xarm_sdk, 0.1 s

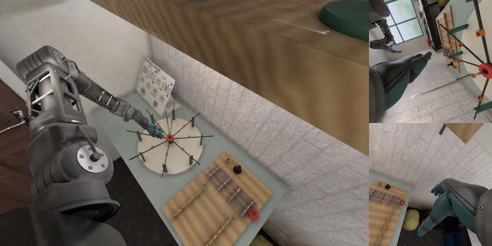R 361 -49 1300, 0 0 -100, 100 0 0, 96, tips 15 -12 123, 21 106 124, 4 106 125, -13 107 122. L 271 582 1025, 95 -4 -31, 3 100 -4, 29, tips 55 -104 74, 27 -143 96, 4 -153 102, -18 -144 99. Base. Camera 190 70 1640, 25 58 -78, 92 -40 0
right.set_servo_cartesian([361.1, -49.3, 1300.4, -180.0, 0.0, 90.0])
right.set_gripper_position(850)
right.move_thumb(15.0, -12.1, 123.1)
right.move_index(21.1, 105.7, 124.2)
right.move_middle(4.0, 106.3, 125.3)
right.move_ring(-12.5, 106.7, 121.6)
left.set_servo_cartesian([271.4, 582.4, 1024.9, -172.9, 71.9, -175.1])
left.set_gripper_position(260)
left.move_thumb(55.5, -103.9, 74.4)
left.move_index(26.5, -143.5, 96.5)
left.move_middle(4.3, -153.0, 101.8)
left.move_ring(-17.6, -143.8, 99.2)
base.move(0.0, 0.0, 0.0)

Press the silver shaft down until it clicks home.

right.set_servo_cartesian([361.2, -49.3, 1300.5, -180.0, 0.0, 90.0])
left.set_servo_cartesian([276.7, 576.7, 1039.3, -165.9, 56.3, -168.1])
left.set_gripper_position(265)
left.move_thumb(55.8, -103.5, 74.4)
left.move_index(26.5, -143.3, 97.0)
left.move_middle(4.4, -153.3, 102.3)
left.move_ring(-17.9, -145.9, 96.3)
